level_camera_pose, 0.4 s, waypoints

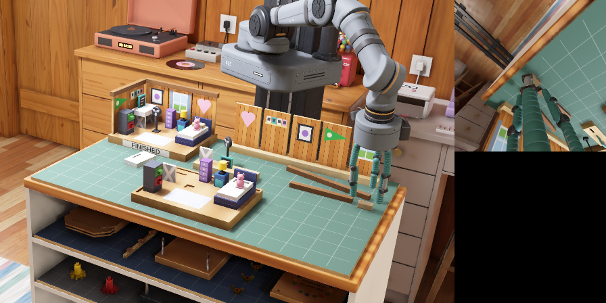R 384 628 1328, 8 98 15, -45 17 -88, 57. Base. Camera 681, 3 38 92, 100 -7 0
R596657582508598515455517412057 B500500500

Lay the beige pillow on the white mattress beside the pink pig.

R596662582508598515454517413038
